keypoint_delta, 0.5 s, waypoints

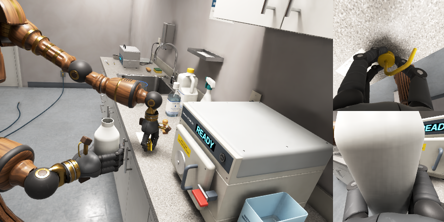R -99 442 623, 64 2 77, 77 0 -64, 19, tips 0 -23 142, 23 14 144, 0 14 144, -23 14 144. L -3 601 910, 0 100 0, -38 0 -93, 32, tips 0 20 144, 23 -11 146, 0 -29 146, -23 -14 146. Camera 626, 6 41 91, 99 -14 0

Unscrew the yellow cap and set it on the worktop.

R500499501511501490489501509t500524490i500490497m500491497r500490496 L499506501505500514494500487t500473487i500509497m500523492r500517492
